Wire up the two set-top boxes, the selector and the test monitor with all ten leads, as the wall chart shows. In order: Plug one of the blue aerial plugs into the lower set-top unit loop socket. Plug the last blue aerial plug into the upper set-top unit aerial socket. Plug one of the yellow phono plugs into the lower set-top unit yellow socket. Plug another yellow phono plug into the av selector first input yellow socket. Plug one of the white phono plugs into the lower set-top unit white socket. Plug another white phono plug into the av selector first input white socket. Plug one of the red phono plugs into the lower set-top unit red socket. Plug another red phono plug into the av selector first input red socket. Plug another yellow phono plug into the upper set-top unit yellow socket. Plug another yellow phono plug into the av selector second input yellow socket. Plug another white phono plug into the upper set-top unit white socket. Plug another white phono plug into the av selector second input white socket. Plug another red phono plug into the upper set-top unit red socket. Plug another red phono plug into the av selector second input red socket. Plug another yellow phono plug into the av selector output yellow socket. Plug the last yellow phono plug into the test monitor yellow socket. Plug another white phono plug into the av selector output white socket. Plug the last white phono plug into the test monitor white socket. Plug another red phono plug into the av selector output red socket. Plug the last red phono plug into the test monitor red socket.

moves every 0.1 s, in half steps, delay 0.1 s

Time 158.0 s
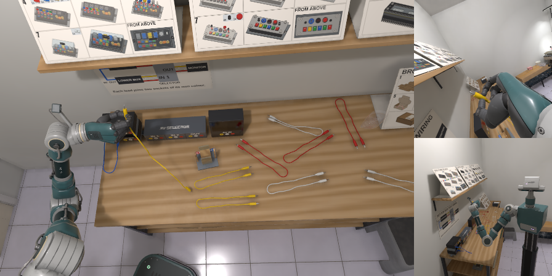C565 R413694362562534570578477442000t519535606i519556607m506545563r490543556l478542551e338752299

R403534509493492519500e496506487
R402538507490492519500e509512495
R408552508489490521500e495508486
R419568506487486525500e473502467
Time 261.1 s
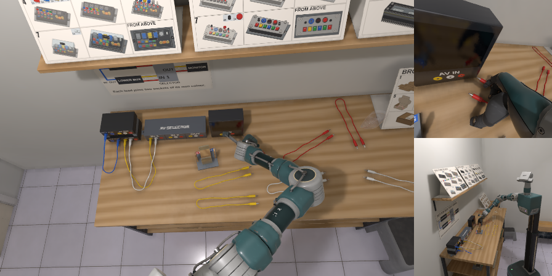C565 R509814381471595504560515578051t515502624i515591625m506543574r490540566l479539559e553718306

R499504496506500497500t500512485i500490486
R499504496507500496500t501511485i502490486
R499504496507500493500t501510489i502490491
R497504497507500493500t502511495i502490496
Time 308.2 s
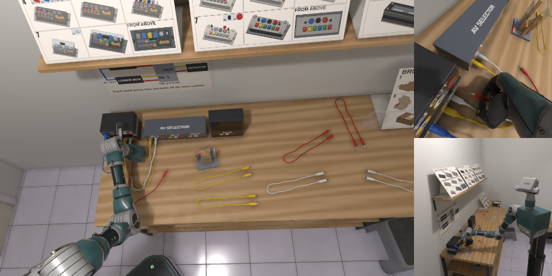C565 R379813381458588523590543502001t518535606i519556608m506545563r489543556l478542551e394768288

R500502521501500499500t501509496i502491495
Rt501507497i501493496
R500498500t501504498i500496497
hold
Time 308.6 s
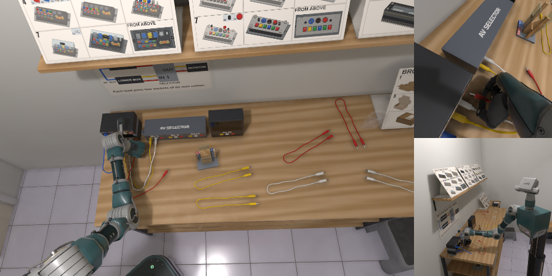C565 R380814384459588523591542502001t518535606i519556608m506545563r489543556l478542551e393767291

hold
R499496501500506500500
R500496506497510500500
R500496508
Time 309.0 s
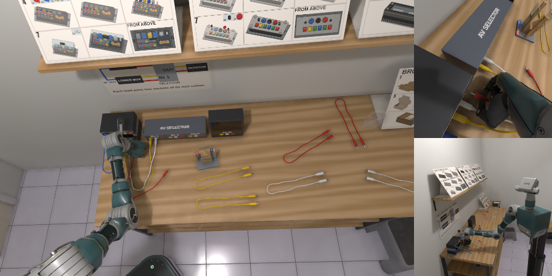C565 R379813385459588524591542498001t518535606i519556608m506545563r489543556l478542551e392766292

R501498510
R500498508
R500498506
R500498506
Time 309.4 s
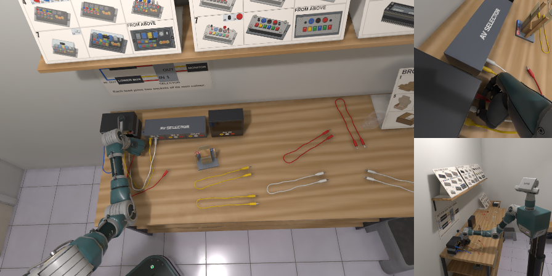C565 R379813388460588523591542497001t518535606i519556608m506545563r489543556l478542551e391765295

R500498506
R500496506
Rt501506498i501494497
Rt502507497i501493496
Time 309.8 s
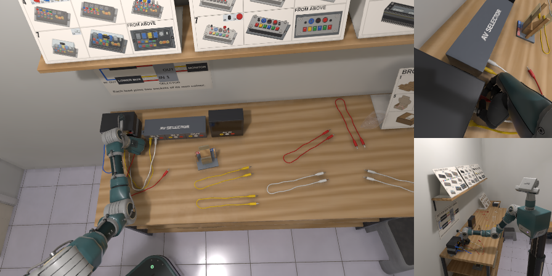C565 R380813388460589523591542497001t517535606i519556608m506545563r489543556l478542551e391764296

Rt502508497i501492496
R499498501t503511495i502489494
R495498507t504517490i504483489m500500501
R491496514t504520488i504481487
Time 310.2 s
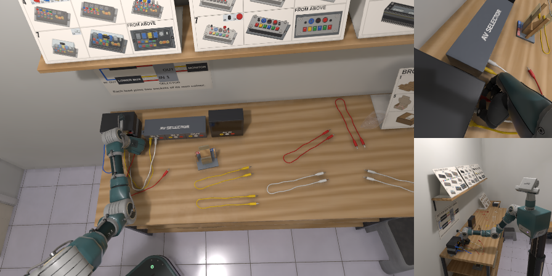C565 R379813389460588523591542497000t517536606i519556608m506545563r489543556l478542551e391764296

R493496517t504521487i505480486
R496494520m500500499
R499494520
R499494520t505520488
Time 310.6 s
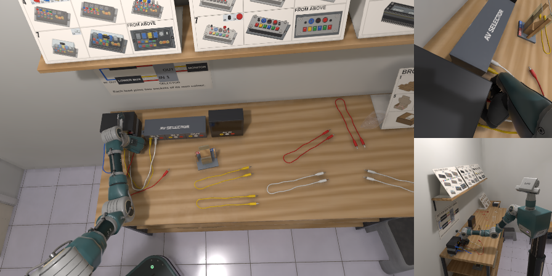C565 R379814391460589523591542497000t516536605i519556608m506545563r489543556l478542551e390762298

R498494515
hold
hold
R499496501t502511494i502488493
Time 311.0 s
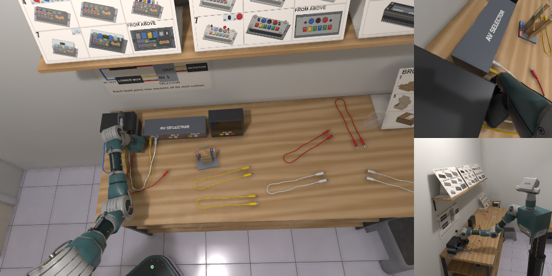C565 R379814391460589523591542497000t516537605i519556608m506545562r489543556l478542551e389762299

R499498490t500500499i500499500
R499498490500500500500t500499500i499501500
Rt499498500
Rt499498500i499502499
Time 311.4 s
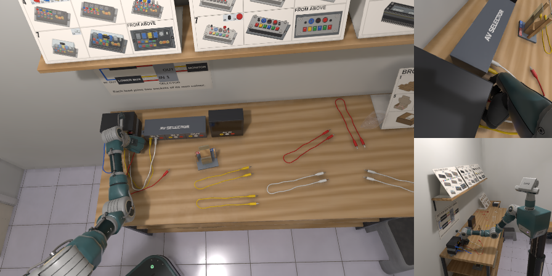C565 R379814391460589523591542497002t516535606i519558608m506545562r489543556l478542551e390763297

Rt499497501i499502499
Rt500493500i498508499m500499504r500498503l500499503
R502496496t501495501m500499506r500499503
R503492495t501498500i499504500m500500507r500498506l501498506
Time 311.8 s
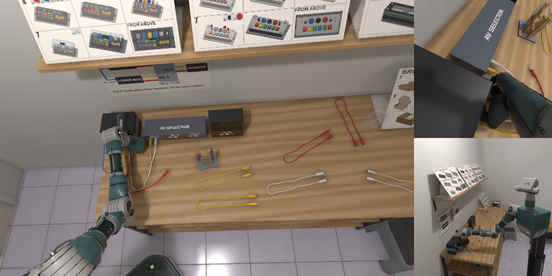C565 R379814390460589523591542497011t516528606i518565607m506544566r490542558l478541553e390763297

R506484492t501500500m500500506r500500504
R511472485m500500505r500500502l500500503
R514464474503498500500m500500504r500500502l500500502e525510483
R514460453504496499500
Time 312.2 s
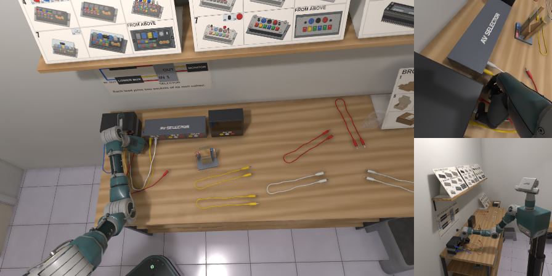C565 R381809387460588524591542498011t517529606i517566608m506544573r490541562l478540558e393765294

R512460438506494500500m500500501r500500502
R506466441r500500502l501500501
R502476455503496500500
R503488476
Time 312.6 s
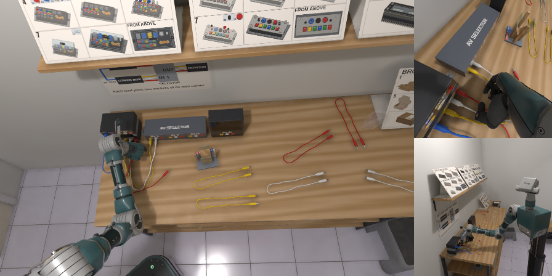C565 R382802376459588525591542502011t517529606i517566608m506544574r490541565l479539559e398770285

R502496490r500499501
hold
hold
R517490482500510494500
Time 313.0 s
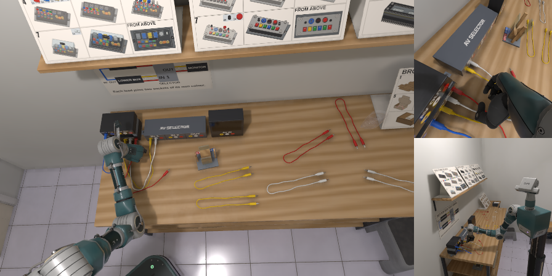C565 R383801375459588525591542502011t517529606i517566608m506544574r490540566l479539559e398770284

R536482462501524486500
R557478441497538476500
R572484427495548470500
R579498424492554467500e496512471
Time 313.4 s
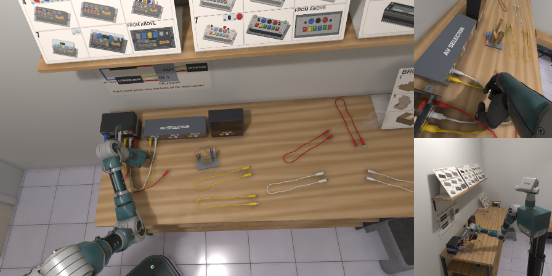C565 R395798365480593531594528479011t517529606i517566608m506544574r490540566l479539559e400772279

R579516426489554467500e451518466
R569530433487548471500e432516469
R554538441487540477500e449510479
R542534457490530482500e472504490
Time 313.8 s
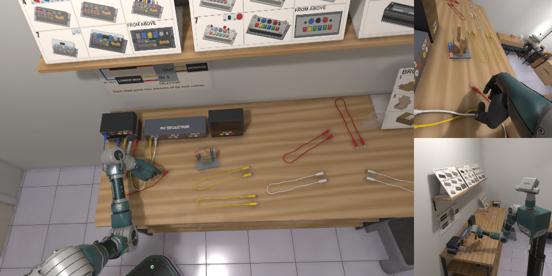C565 R411804351509596525584507446011t517529606i517566608m506544574r490540566l479539559e390776272

R530524470492520488500e485500498
R515512484495510494500
hold
hold
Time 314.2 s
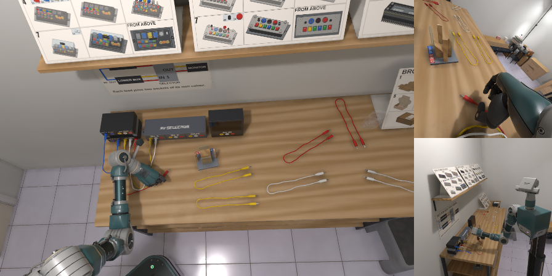C565 R415807347516597520579500438011t517529606i517566608m506544574r490540566l479539559e388776271

hold
R505510503500502500500
R509522510
R512532513501504499500
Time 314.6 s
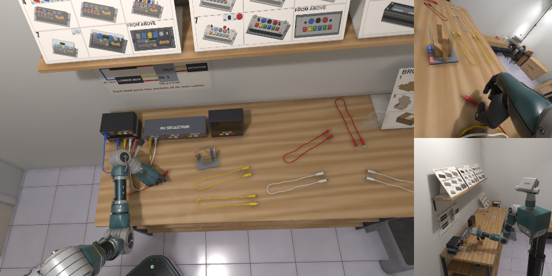C565 R416810348516597520578500437011t517529606i517566608m506544574r490540566l479539559e388775273

R512536513
R511534509501502501500
R508526506501502501500
R505518503
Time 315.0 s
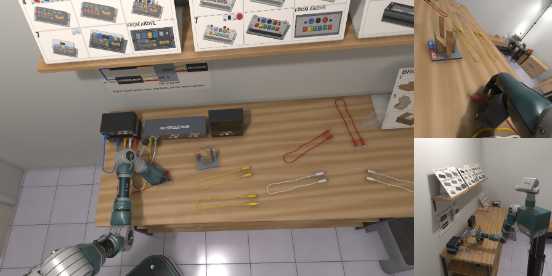C565 R418817351516597520576500436011t517529606i517566608m506544574r490540566l479539559e388775275

R501512501
hold
R500500497
hold
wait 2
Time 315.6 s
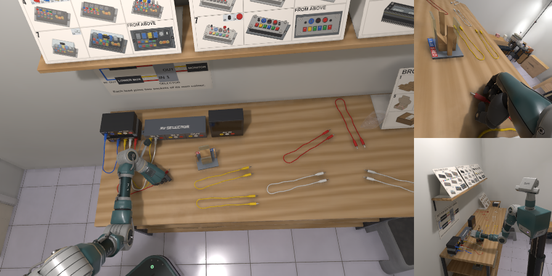C565 R419819351516597520576500435011t517529606i517566608m506544574r490540566l479539559e388774275

R500502497
R502504496
R502508496
R500508494499500499500
R499508496
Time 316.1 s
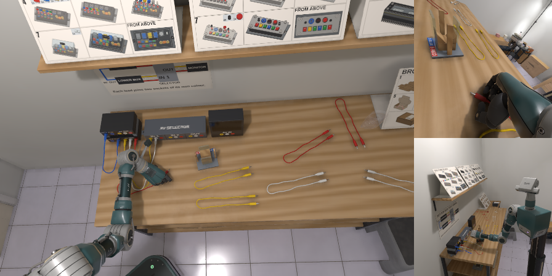C565 R419820351517597520576500435011t517529606i517566608m506544574r490540566l479539559e388774275

R500498497500500500500
hold
Rt500499501
hold
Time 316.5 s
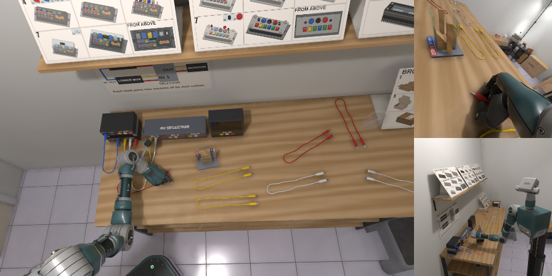C565 R419820351517597520576500435011t517528606i517566608m506544574r490540566l479539559e388774275

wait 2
R500500497t500502500i500498500
R500502497t500505500i500495500
hold
Ri501495500
Ri501495500
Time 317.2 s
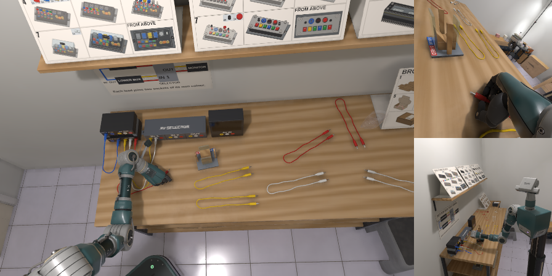C565 R419820351517597520576500436005t518532606i518561608m506544574r490540566l479539559e388774275

Rt500502500i501495500
Rt500502500i500495500
Rt500502499i500497498
R500498497t501510495i502490494m500500498r500500498l500500498
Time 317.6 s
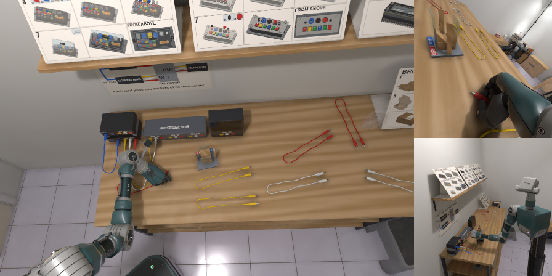C565 R419820351517597520576500435002t518533606i518557608m506544574r490540566l479539559e388774275

R500490497t502517490i503485489m500500497r500500497
R499476499501498501500t502514492i503488492m500500497l501500497
R497458508504486507500t501510496i501490496m500500497r500500497
R495450518508472515500t501505498i501495498m500500497r500500497l501501498
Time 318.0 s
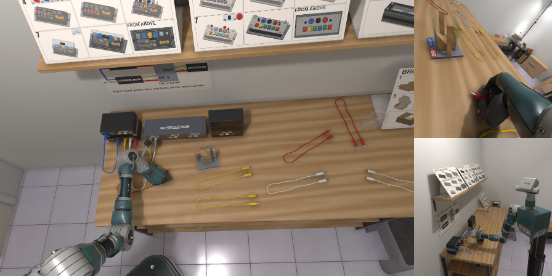C565 R419817351515597520577501437000t518535605i519555607m507544571r490540563l479539557e389775274

R493460531512458522500t501505498m500500497l500500498
R492480536513450529500m500500497r500500497l500500498
R491492541511446533500i501493497m500500497l500500498
R492496539508446533500t500507497i501492496m500500497r500501497l500501498e541496501
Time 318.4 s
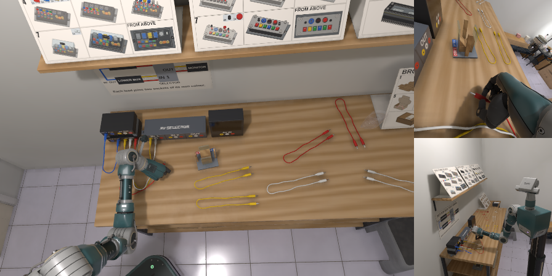C565 R416810359491595529591519465000t518535606i519556608m507544567r490540560l479540554e394775272

R492494536505450530500t501508496i502491495m500500497l500501498e541494509
R494494529503458527500t501509495i502490494m500501498r500501498e533492516
R495496521502470520500t502511495m500501498r500501498l500501499e523492517
R495498512501480513500t502512494i502489493l500501499
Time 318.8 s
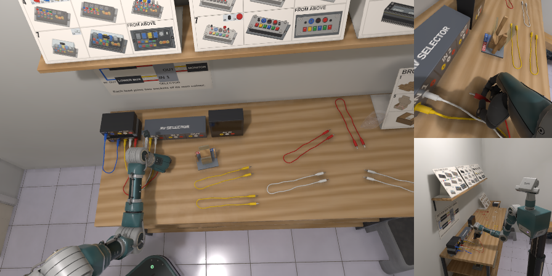C565 R414809366463590524592539497000t517535606i519555608m507544563r490541557l478541552e401774274

R497498505500490506500t501510495i502490494r500501499
Rt501506497i502494496r500502499
Rt501504498i501495497
hold
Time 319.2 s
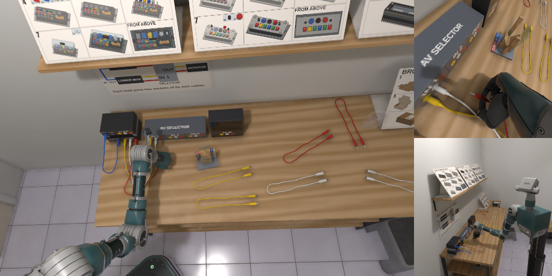C565 R413809368458588521591542503000t518535606i519556608m507545563r490543556l478542551e402774275

R500498500
R501502513
R498508528501502501500
R499512544
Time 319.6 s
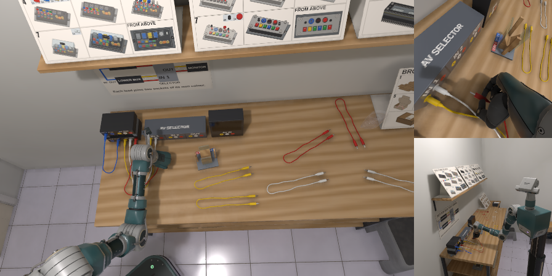C565 R413810370458588521591542503001t518535606i519556608m507545563r490543556l478542551e401773278

R497512554501504499500t500504498
R497510551t500505498
R498506542t500506497i501494496
R500502530t501507497i502493496
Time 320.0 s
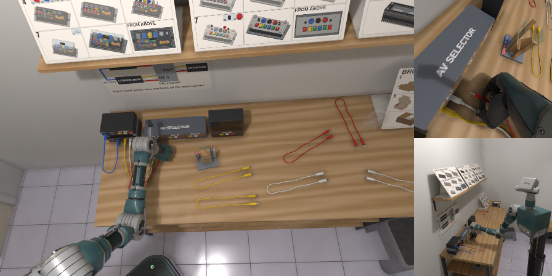C565 R413813381459588522591542501001t518535606i519556608m507545563r490543556l478542551e400768288

R500500518t501506497i501494497
Rt501504498i501495498
hold
hold
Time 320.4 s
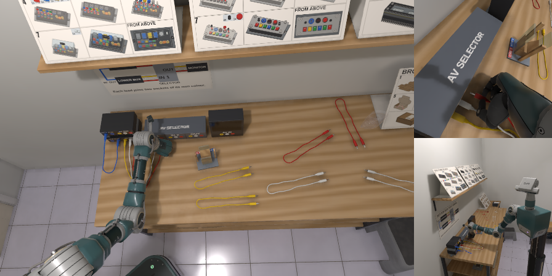C565 R413813385459588522591542501001t518535606i519556608m507545563r490543556l478542551e400767290

Rt500504498
R499498499
R497498503499502501500
R495496507499504501500
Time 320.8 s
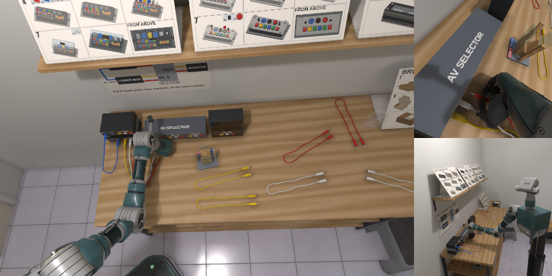C565 R413813385459588522591542501001t518535606i519556608m507545563r490543556l478542551e399766291

R498496510
R498498510
R500498508
R501498507
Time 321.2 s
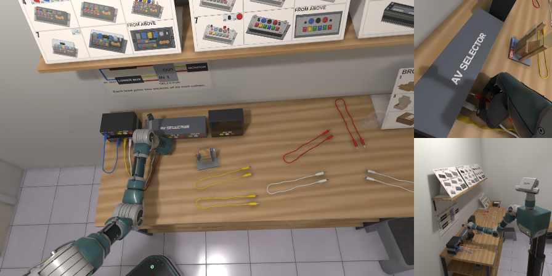C565 R412813388459588522590543499001t518535606i519556608m507545563r490543556l478542551e399765293

R501496507
R498498507
R498498504t501505498i501494496
Rt502506497i501493495
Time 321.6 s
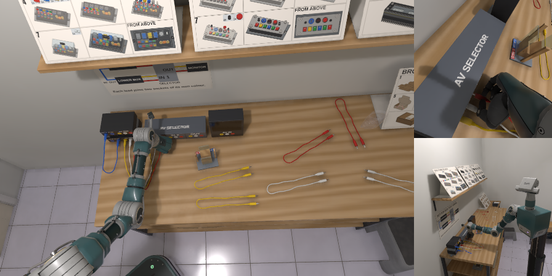C565 R412813389459588522590543499001t517535606i519556608m507545563r490543556l478542551e399764295

Rt502507497i501492495
Rt502508496i502491495
R499496501t502512494i502488493m500500501r500500501
R497496508t504518489i504483488
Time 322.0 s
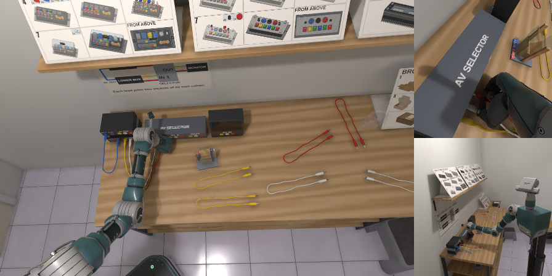C565 R412813389459588522590543499000t517535606i519556608m507545563r490543556l478542551e399764295

R494496514t504520488i503480486
R493496517t504521488i503479485
R496494517m500500499r499500499
R498494518
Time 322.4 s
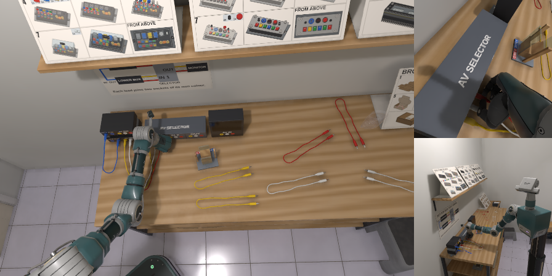C565 R412813391459588522590543499000t516536605i519556608m507545563r490543556l478542551e398762297

R499494520
R498496515
hold
hold
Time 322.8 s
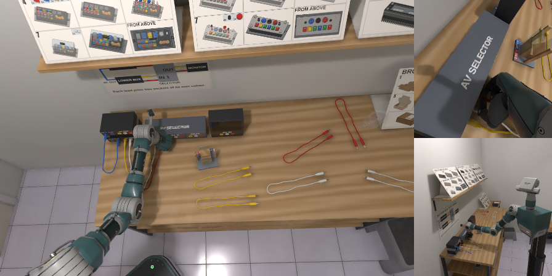C565 R412813392459588522590543499000t515536606i518556608m507545562r489543556l478542551e398761298

R499496501t502511494i502488493
R499496490500500500500t499500500i500499500
R499496490t500499500i499501500
Rt499498500i496501499
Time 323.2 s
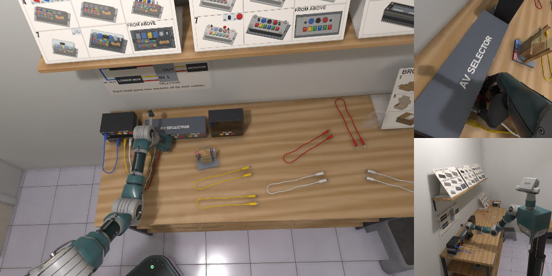C565 R412813391459588522590543498000t516535606i521557609m507545562r489543556l478542551e398762297

Rt500498500i499501499
Rt499497501i499502499
Rt500494500i498508499m500499504r500498504l500499503
Rt501496500i498509499m500499506r500499503
